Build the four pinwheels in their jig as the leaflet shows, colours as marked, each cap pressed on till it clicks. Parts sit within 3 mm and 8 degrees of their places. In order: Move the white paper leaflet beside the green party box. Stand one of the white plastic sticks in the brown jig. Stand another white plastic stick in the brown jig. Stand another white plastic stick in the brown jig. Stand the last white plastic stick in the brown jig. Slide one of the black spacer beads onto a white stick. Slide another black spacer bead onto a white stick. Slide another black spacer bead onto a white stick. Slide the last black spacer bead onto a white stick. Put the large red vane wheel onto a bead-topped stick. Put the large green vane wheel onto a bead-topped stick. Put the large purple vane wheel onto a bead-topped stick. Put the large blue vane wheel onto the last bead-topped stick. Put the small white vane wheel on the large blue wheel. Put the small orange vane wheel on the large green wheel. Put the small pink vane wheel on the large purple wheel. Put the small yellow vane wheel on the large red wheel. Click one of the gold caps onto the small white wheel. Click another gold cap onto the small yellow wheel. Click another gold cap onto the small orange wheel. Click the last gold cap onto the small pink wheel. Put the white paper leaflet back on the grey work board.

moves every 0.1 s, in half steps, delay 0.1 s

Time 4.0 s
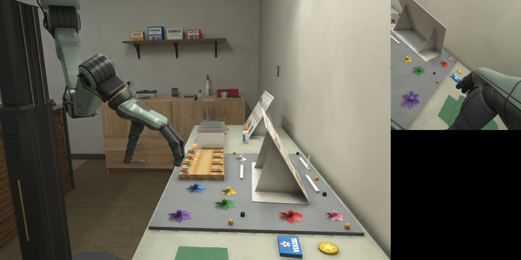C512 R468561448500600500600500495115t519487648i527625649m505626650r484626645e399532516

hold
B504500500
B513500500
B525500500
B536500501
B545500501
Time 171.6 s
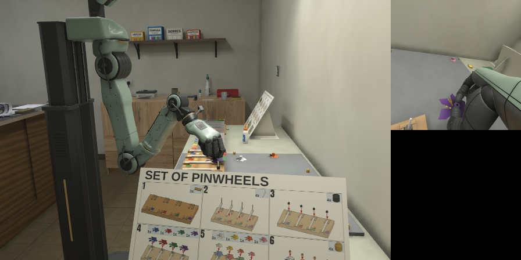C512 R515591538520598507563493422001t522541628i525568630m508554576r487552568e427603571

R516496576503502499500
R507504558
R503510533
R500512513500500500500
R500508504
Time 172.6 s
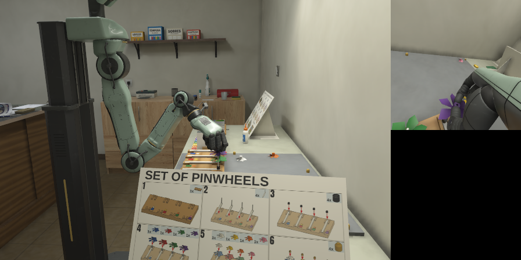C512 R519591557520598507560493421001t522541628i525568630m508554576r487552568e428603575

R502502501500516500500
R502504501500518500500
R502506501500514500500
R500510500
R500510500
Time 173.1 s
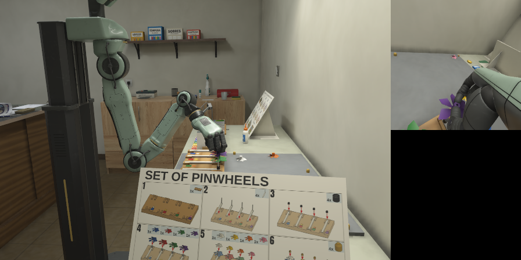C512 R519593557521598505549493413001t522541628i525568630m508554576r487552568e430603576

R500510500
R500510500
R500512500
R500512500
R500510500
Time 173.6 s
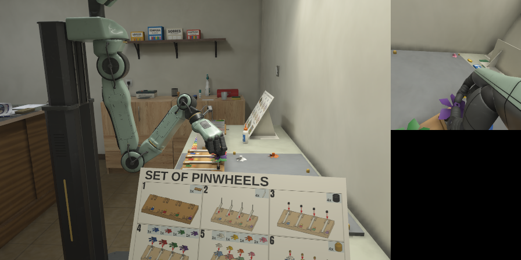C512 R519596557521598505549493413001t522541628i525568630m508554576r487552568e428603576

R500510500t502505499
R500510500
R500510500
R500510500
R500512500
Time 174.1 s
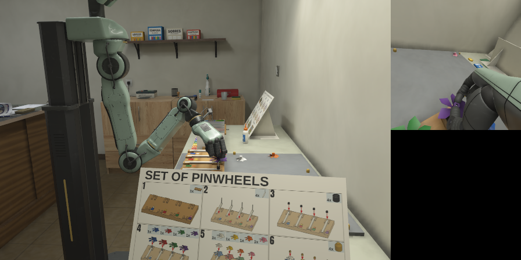C512 R519598557521598505549493413001t523541628i525568630m508554576r487552568e425603576

R500512500
R500510500
R498510499
R498512499
R500510500
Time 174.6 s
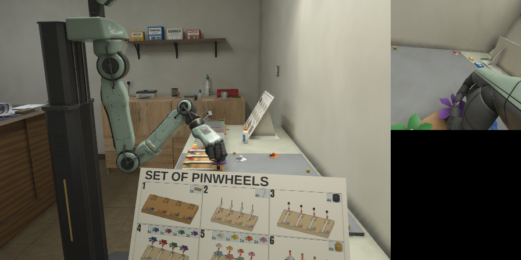C512 R519602557521598505549493413001t523541628i525568630m508554576r487552568e423604575

R502510501
R500510500
R500510500
R500510500
R500508500
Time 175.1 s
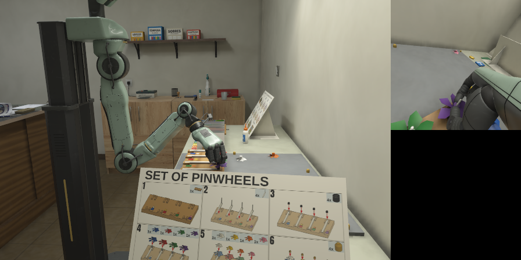C512 R519604557521598505549493413001t523541628i525568630m508554576r487552568e420604575

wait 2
R500500500
Rt500502499i500498499
Rt500499500i500501500
hold
Rt500499500i500501500
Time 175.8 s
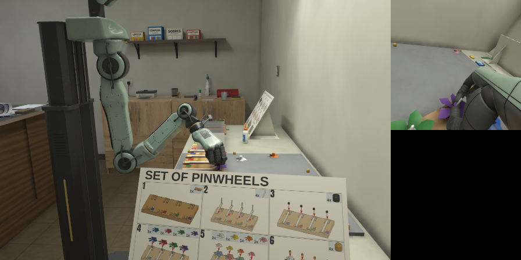C512 R519605557521598505549493413002t523540629i524569630m508554576r487552568e420604575

R500498500t500499500i500501500
R500492500t500498500i500502500
R498484499t500493501i499507499m500499502r500499502
R496478498i499507500m500499506r500498506
R492474494500498500500t500497500m500500507r500497508
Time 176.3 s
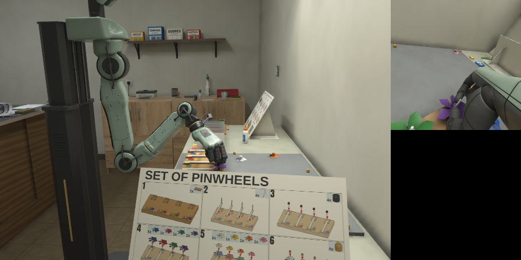C512 R519603557522598505549493413007t523537629i524572630m508554576r487552568e421604575

R482482486500492500500m500500507r500498508
R474496477501488498500m500500507r500499506
R469506465503484499500m500499506
R470512459503480499500
R477512454502478496500m500499502r500500501
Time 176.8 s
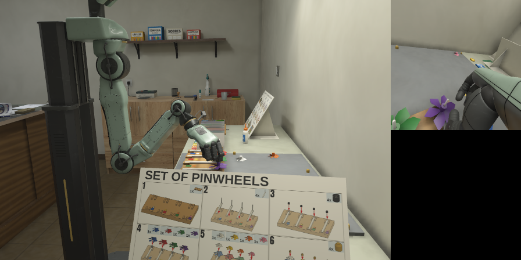C512 R514601552521597508557494418012t523534629i523578631m508553587r487549579e416604575

R485506451502476496500m500500501
R484506453502474496500
R478508456504474497500
R473508458505474496500
R473504458503474495500
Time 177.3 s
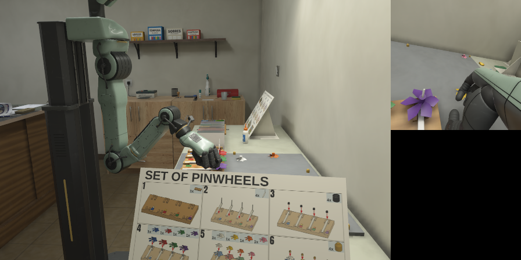C512 R508603540521597516575495434012t523534629i523578631m508553589r487549579e410604577

R473504458502474496500
R471504457504472497500
R469504456505470498500
R472504460505472498500
R475506466504476497500
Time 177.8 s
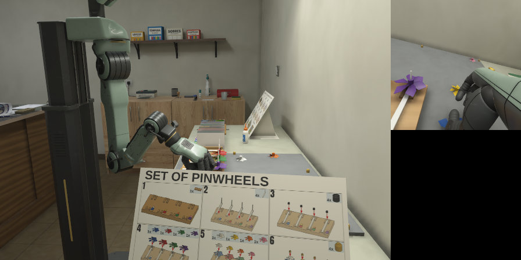C512 R500604528519595525589494456012t523534629i523578631m508553589r487549579e414604575

R479508475503480499500
R486510484502486501500
R493512492502492501500
R497512501502496501500
R499508502500498500500
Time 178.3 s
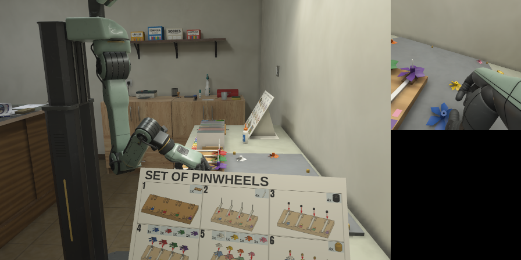C512 R495606523516594531595493471012t523534629i523578631m508553589r487549579e417604570

hold
hold
R501504503
R501512507
R501520512
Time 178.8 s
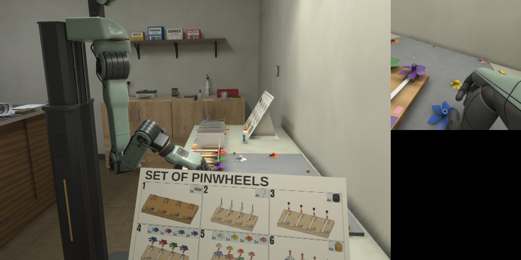C512 R495608523516594531596493472012t523534629i523578631m508553589r487549579e417604570

R502526513502500501500
R501530514
R502528513t499502500i500498500
R503520511t499501500i500499500
R502516508t500503499i501497499m500500498r500500498
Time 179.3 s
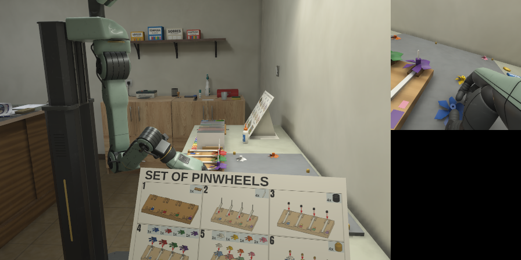C512 R496615527515594532596494472011t522535629i523577631m508553589r487549579e414604575

R502512505t500502500i500497500m500500501r500500501
R500506504t500504500i500495500m500500501r500500501
R501502503
Rt500503500i501495500
Ri501495500
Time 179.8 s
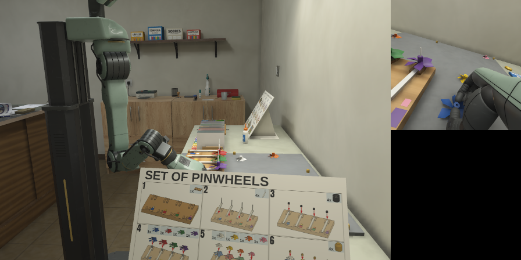C512 R496617528515594531596494472004t522539629i524572631m508553590r487549580e412604577

Rt500502500i501495500
Rt500498499i500499499
Rt500501498i500498498m500500497r500500498
Rt501504497i501496497m500499496r500500496
R500494500
